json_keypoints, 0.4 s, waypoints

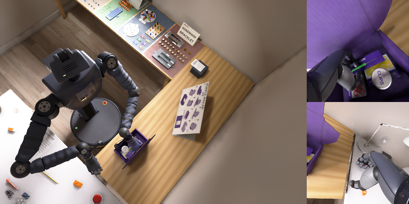R 452 -253 200, 0 1 -100, 97 -26 0, 52, tips 14 13 125, 21 80 125, 3 80 125, -13 81 121, -28 83 109. L 530 7 33, 0 0 -100, -100 -7 0, 5, tips 17 -32 107, 19 -60 107, 6 -45 62, -10 -43 55, -22 -42 51. Base. Camera 677 -174 1683, -17 32 -93, 73 68 10
{"right": {"points": [452.2, -253.8, 320.1, 417.4, -243.7, 200.1, 486.9, -262.3, 200.0], "thumb": [14.3, 13.2, 124.9], "index": [20.6, 80.3, 125.3], "middle": [3.4, 80.1, 124.8], "ring": [-12.6, 81.0, 121.5], "little": [-27.6, 82.9, 109.4]}, "left": {"points": [530.5, 8.0, 153.5, 517.5, 6.6, 33.5, 542.7, 8.4, 33.4], "thumb": [17.5, -32.1, 107.2], "index": [18.6, -59.7, 106.8], "middle": [6.2, -45.0, 62.3], "ring": [-9.8, -43.0, 55.4], "little": [-22.3, -42.2, 50.7]}, "base": [0.0, 0.0, 0.000]}

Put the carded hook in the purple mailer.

{"right": {"points": [452.2, -254.2, 319.9, 417.4, -244.1, 199.9, 486.8, -262.7, 199.8], "thumb": [14.4, 13.1, 124.9], "middle": [3.4, 80.2, 124.8], "ring": [-12.6, 81.6, 121.5], "little": [-27.6, 83.5, 109.4]}, "left": {"points": [530.8, 7.6, 134.3, 516.8, 5.8, 14.3, 544.8, 7.8, 14.3], "thumb": [17.6, -29.1, 107.2], "index": [18.8, -61.9, 106.9], "middle": [6.3, -44.2, 62.9], "ring": [-9.9, -42.4, 55.9], "little": [-22.0, -42.2, 50.7]}}
